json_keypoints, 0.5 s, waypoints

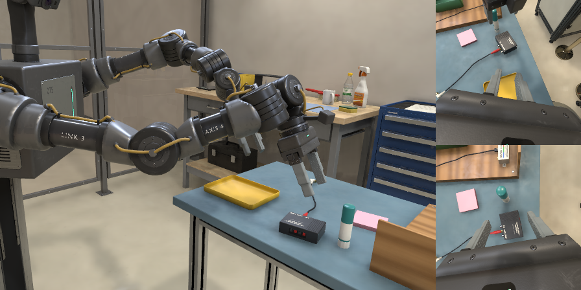R 784 -263 127, 38 -25 -89, -54 -84 0, 79. L 668 -90 152, 35 -60 -72, -93 -33 -17, 30. Camera 553 -977 410, 2 96 -27, 100 -1 4
{"right": {"points": [738.2, -233.9, 234.0, 811.1, -222.0, 127.3, 757.3, -304.8, 127.0]}, "left": {"points": [626.5, -18.4, 239.1, 645.0, -98.1, 147.9, 691.0, -81.9, 156.5]}}

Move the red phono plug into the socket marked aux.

{"right": {"points": [737.6, -234.8, 241.9, 810.2, -222.9, 135.0, 756.4, -305.7, 134.9]}, "left": {"points": [626.7, -18.8, 239.0, 645.2, -98.4, 147.7, 691.2, -82.2, 156.4]}}
